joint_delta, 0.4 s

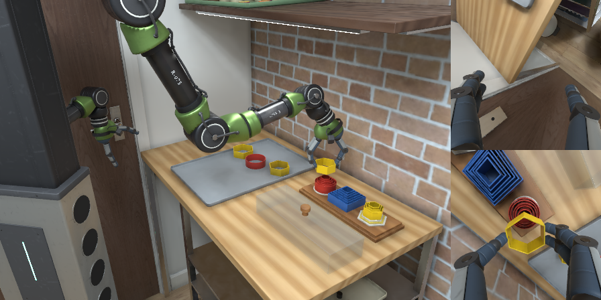R joints 51 18 84 -20 -67 -148, 404 -672 113, 0 1 -100, -16 99 1, 55, tips 0 -37 145, 12 36 147, -12 36 147. L joints -18 -8 112 4 -108 -3, 457 78 100, 53 -27 -80, -76 27 -60, 126, tips 0 75 145, 12 -74 147, -12 -74 147. Torso joints 769. Base. Camera -713 -603 682, 88 21 -43, 21 -98 -4

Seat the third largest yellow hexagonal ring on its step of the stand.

R620540457470486548485t500509499i500493499m500493499 B500500500
